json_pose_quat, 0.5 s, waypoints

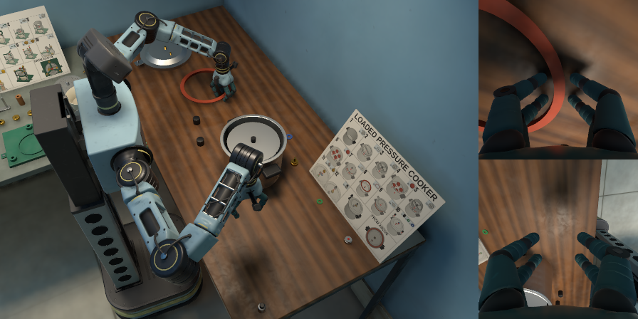R 347 -353 228, 0 0 -100, -100 0 0, 53, tips 19 -34 131, 19 35 131, -19 35 131, -19 -34 131. L 513 338 16, 0 0 -100, 49 -87 0, 31, tips 19 24 131, 19 -24 131, -19 -23 131, -19 23 131. Base. Camera 97 -966 1282, 22 58 -78, 94 -35 0
{"right": {"position": [0.347, -0.353, 0.228], "rotation": [0.000, 0.706, -0.708, 0.001], "gripper": 0.053, "thumb": [0.019, -0.034, 0.131], "index": [0.019, 0.035, 0.131], "middle": [-0.019, 0.035, 0.131], "ring": [-0.019, -0.034, 0.131]}, "left": {"position": [0.513, 0.338, 0.016], "rotation": [0.000, 0.968, 0.251, -0.002], "gripper": 0.031, "thumb": [0.019, 0.024, 0.131], "index": [0.019, -0.024, 0.131], "middle": [-0.019, -0.023, 0.131], "ring": [-0.019, 0.023, 0.131]}, "base": [0.000, 0.000, 0.000]}

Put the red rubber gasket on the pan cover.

{"right": {"middle": [-0.019, 0.034, 0.131]}, "left": {"position": [0.513, 0.338, 0.014], "rotation": [0.001, 0.968, 0.251, -0.001], "gripper": 0.023, "thumb": [0.019, 0.019, 0.131], "index": [0.019, -0.020, 0.131], "middle": [-0.019, -0.018, 0.131], "ring": [-0.019, 0.019, 0.131]}}
